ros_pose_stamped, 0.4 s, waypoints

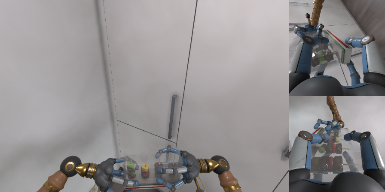R 521 -94 226, 0 100 1, 71 0 71, 76, tips 0 -49 178, 46 -2 178, -2 46 177, -48 0 178. L 520 29 152, 0 -92 -40, -71 28 -65, 80, tips 0 49 179, 49 0 179, -1 -51 179, -49 0 179. Base. Head -3 26. Camera 129 -8 785, 90 -5 -44, -5 -100 0
right_pose: {position: {x: 0.5206, y: -0.0941, z: 0.2261}, orientation: {x: -0.269, y: -0.651, z: -0.655, w: 0.273}}
right_gripper: {position: 0.0758}
right_thumb: {thumb_x: 0.0000, thumb_y: -0.0490, thumb_z: 0.1780}
right_index: {index_x: 0.0460, index_y: -0.0021, index_z: 0.1777}
right_middle: {middle_x: -0.0021, middle_y: 0.0464, middle_z: 0.1774}
right_ring: {ring_x: -0.0477, ring_y: -0.0004, ring_z: 0.1775}
left_pose: {position: {x: 0.5201, y: 0.0294, z: 0.1517}, orientation: {x: 0.319, y: -0.773, z: 0.506, w: 0.210}}
left_gripper: {position: 0.0800}
left_thumb: {thumb_x: 0.0000, thumb_y: 0.0490, thumb_z: 0.1789}
left_index: {index_x: 0.0491, index_y: 0.0002, index_z: 0.1787}
left_middle: {middle_x: -0.0007, middle_y: -0.0506, middle_z: 0.1793}
left_ring: {ring_x: -0.0494, ring_y: 0.0005, ring_z: 0.1788}
base: {forward: 0.0000, left: 0.0000, turn_left: 0.000}
head: {pan: -0.052, tilt: 0.452}

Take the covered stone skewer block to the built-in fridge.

right_pose: {position: {x: 0.5202, y: -0.0931, z: 0.2285}, orientation: {x: -0.268, y: -0.648, z: -0.658, w: 0.273}}
right_gripper: {position: 0.0606}
right_thumb: {thumb_x: -0.0020, thumb_y: -0.0190, thumb_z: 0.1651}
right_index: {index_x: 0.0100, index_y: 0.0208, index_z: 0.1587}
right_middle: {middle_x: 0.0210, middle_y: 0.0094, middle_z: 0.1583}
right_ring: {ring_x: -0.0087, ring_y: -0.0204, ring_z: 0.1565}
left_pose: {position: {x: 0.5197, y: 0.0304, z: 0.1521}, orientation: {x: 0.319, y: -0.773, z: 0.506, w: 0.211}}
left_gripper: {position: 0.0653}
left_thumb: {thumb_x: 0.0000, thumb_y: 0.0424, thumb_z: 0.1772}
left_index: {index_x: 0.0412, index_y: -0.0019, index_z: 0.1767}
left_middle: {middle_x: 0.0020, middle_y: -0.0416, middle_z: 0.1773}
left_ring: {ring_x: -0.0415, ring_y: 0.0031, ring_z: 0.1768}
base: {forward: 0.0575, left: -0.0491, turn_left: 0.091}
